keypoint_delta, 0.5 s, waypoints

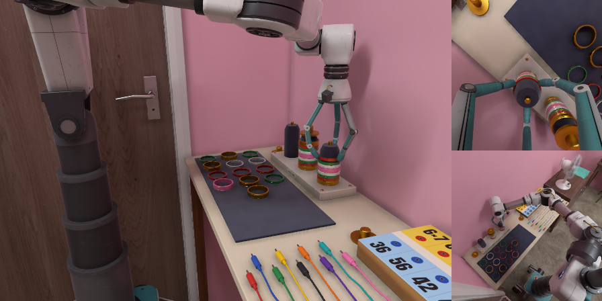R 271 310 845, -1 100 0, -50 0 87, 54, tips 0 -32 198, 29 17 199, -29 17 199. Base. Camera 416, -1 32 95, 100 4 0

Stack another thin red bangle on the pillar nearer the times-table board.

R499501501507500490498501507t500495500i504502500m496502500 B500501500
